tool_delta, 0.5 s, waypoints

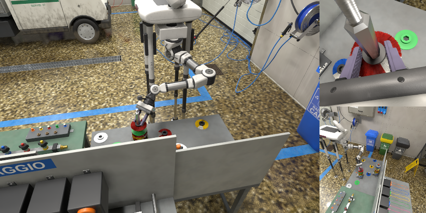R -146 854 863, -45 62 -64, -81 1 58, 42. Base. Camera 1079, -1 65 76, 100 2 0

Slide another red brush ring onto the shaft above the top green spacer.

R480499515500501499530 B500500500
